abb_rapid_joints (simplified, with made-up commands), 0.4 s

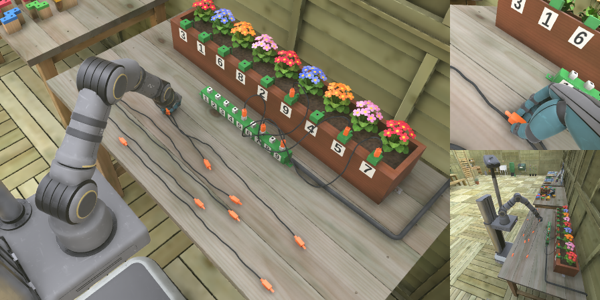R joints -24 43 5 99 5 7 24, 496 271 16, -21 29 -93, 98 8 -19, 11, tips 13 26 105, 17 50 105, 4 49 105. Torso joints 565. Base. Camera 12 -572 1035, 40 45 -79, 75 -66 0
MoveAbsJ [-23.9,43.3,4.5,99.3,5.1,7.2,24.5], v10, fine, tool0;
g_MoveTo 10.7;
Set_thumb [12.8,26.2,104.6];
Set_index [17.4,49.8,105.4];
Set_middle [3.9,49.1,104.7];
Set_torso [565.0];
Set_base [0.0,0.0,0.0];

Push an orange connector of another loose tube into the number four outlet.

MoveAbsJ [-23.8,37.8,4.7,102.8,0.7,5.7,19.6], v60, fine, tool0;
g_MoveTo 0.0;
Set_thumb [14.8,42.2,98.7];
Set_index [17.4,39.7,101.4];
Set_middle [3.9,43.2,102.8];
Set_base [0.0,0.1,0.0];
